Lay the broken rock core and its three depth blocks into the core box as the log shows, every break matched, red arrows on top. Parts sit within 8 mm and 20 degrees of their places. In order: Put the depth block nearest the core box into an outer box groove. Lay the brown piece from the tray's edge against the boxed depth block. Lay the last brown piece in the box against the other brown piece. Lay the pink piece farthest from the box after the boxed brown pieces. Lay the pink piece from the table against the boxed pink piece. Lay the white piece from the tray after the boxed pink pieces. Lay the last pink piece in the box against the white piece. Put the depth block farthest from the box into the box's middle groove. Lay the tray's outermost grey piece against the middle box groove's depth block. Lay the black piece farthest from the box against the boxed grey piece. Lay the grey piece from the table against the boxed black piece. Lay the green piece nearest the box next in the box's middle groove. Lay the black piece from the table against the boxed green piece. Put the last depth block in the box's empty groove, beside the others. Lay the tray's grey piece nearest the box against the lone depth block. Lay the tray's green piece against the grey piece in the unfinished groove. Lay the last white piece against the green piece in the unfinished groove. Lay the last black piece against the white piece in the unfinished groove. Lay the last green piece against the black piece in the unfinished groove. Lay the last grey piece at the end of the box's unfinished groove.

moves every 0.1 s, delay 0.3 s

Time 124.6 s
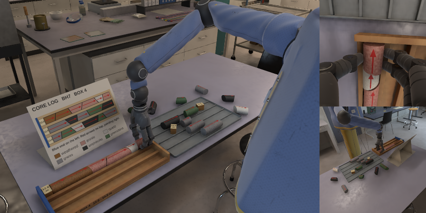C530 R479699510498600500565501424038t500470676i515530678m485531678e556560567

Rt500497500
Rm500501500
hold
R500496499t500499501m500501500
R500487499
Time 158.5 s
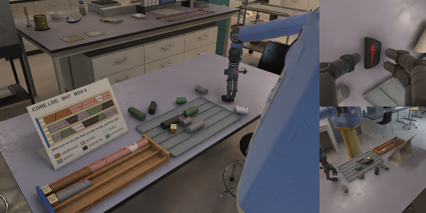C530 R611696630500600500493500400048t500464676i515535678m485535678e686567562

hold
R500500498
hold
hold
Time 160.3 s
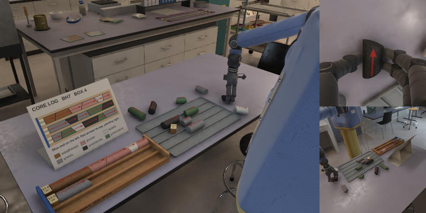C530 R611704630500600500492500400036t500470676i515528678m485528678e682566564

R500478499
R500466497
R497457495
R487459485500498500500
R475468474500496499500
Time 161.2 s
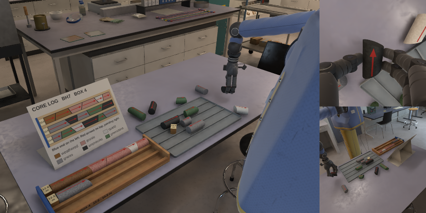C530 R606685624500600500495500400036t500470676i515528678m485528678e688566561

R459497458500495500500
R460497458499495500500
R460498458499495500500
R460498459499495501500e473495513
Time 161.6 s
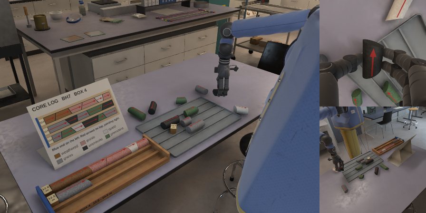C530 R589683608500600501502501400036t500470676i515528678m485528678e683565564

R460497458499494501500
R460497458500494500500
R461498457500495500500
R460497459500495501500
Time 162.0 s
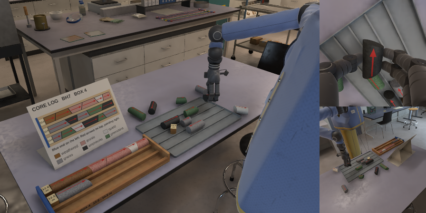C530 R572683591500600500509500400036t500470676i515528678m485528678e673564569

R460497458499495501500
R461498458499495500500
R460497459500495500500
R459497458500495500500
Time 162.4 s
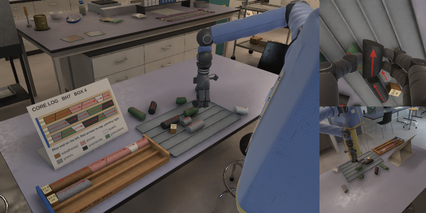C530 R555683574500600501517501402036t500470676i515528678m485528678e658563575

R460497458500495500500
R460498458499494500500
R461497459499494501500
R461498458500495501500
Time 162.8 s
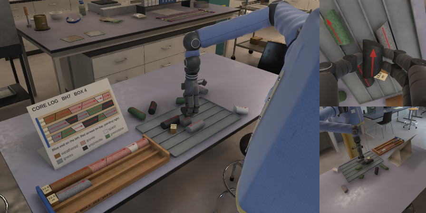C530 R539683557500600501524501403036t500470676i515528678m485528678e638564579

R461498458500495500500
R460497459500495500500
R459497459500495501500
R460498458500495501500
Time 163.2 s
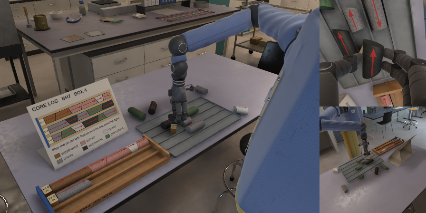C530 R522683540500600500532500405036t500470676i515528678m485528678e616566581

R461498458500495500500
R461497459500495500500
R460497458500495501500
R460498458500495501500
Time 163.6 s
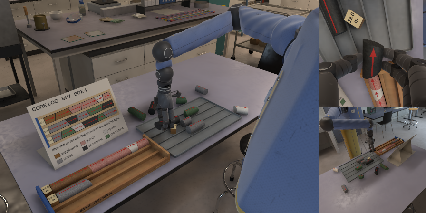C530 R504683523500600500539500408036t500470676i515528678m485528678e591569578

R460498458500494500500
R459497458500494500500
R460497459500495501500
R461498458500495501500
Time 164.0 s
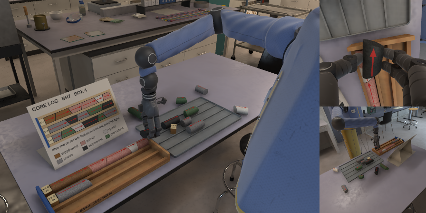C530 R488683506500600500545500411036t500470676i515528678m485528678e568571572

R461498458500495501500
R460498458500495501500
R460498458500495501500
R461498459500495500500
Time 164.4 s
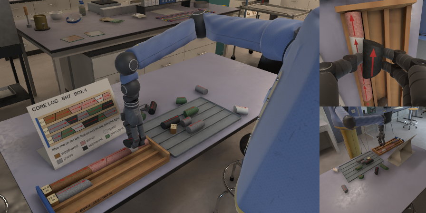C530 R471683489500600500552500415036t500470676i515528678m485528678e546573561

R461499459500495500500
R461500460501495501500
R466505463501495501500
R471509469500496501500
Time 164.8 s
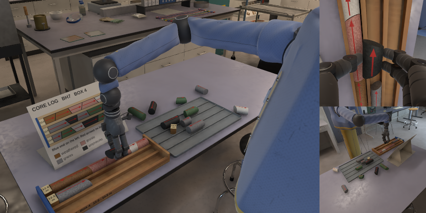C530 R454683471500600500558499419036t500470676i515528678m485528678e526575547

R481513480e469443470
R491512490
R496506497
hold
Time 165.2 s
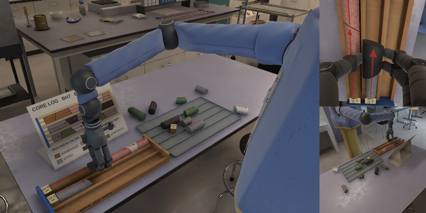C530 R439686456501600500564499423036t500470676i515528678m485528678e512577532

hold
hold
hold
hold
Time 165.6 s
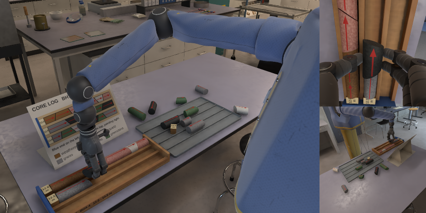C530 R436690453500600500564500423036t500470676i515528678m485528678e506563526

R501498498
hold
R501499499
hold
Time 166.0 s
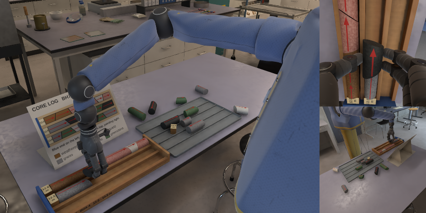C530 R436690454500600500564500423036t500470676i515528678m485528678e506563527

hold
hold
R501505498501500501500
R500512498502499502500
R500515497502499502500
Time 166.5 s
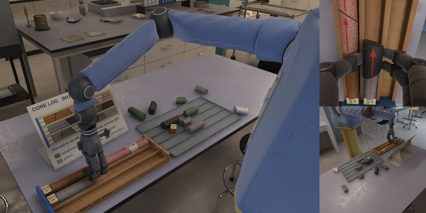C530 R436690454500600500564500423036t500470676i515528678m485528678e506563527

R498513497502500502500
R497510496502500502500
R496507496
hold
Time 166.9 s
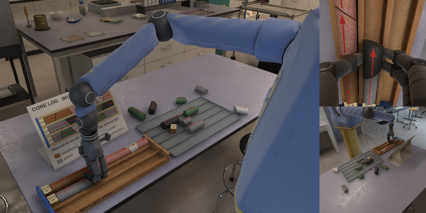C530 R436695453498600502565503424036t500470676i515528678m485528678e505566526

hold
R501498499
hold
hold
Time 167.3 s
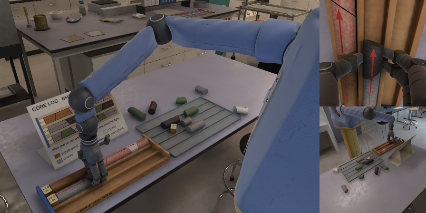C530 R435698452496600503565505424036t500470676i515528678m485528678e504568524

hold
Rt500515496i500488497m500487497
Rt500501500i500499500m500499500
Rt500498500i500501500m500501500
Rt500498500i500503500m500503500
Rt500497499i500504499m500503499
Ri500504500m500504500
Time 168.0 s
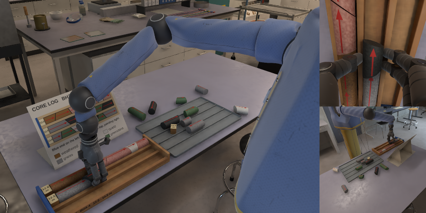C530 R435698452496600503565505424038t500468676i515529678m485529678e504568524

Rt500498500
hold
Rm500501500
Rt500498501
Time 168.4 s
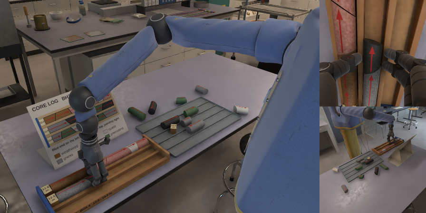C530 R435698452496600503565505424044t500466675i515533678m485533678e504568524

R501492499
R501482499
R504472505500499500500
R511467515500497500500
R521471531500492500500
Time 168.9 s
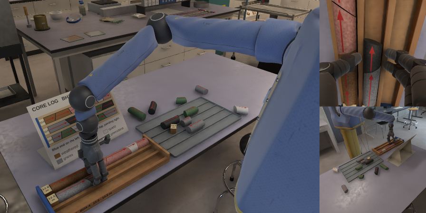C530 R435696452496600503565505424047t500465676i515534678m485534678e504567524

R531482544500486499500e534480538
R536492553500483499500e542483543
R537497556500482499500e546489543
R539499558500482498500e550492543
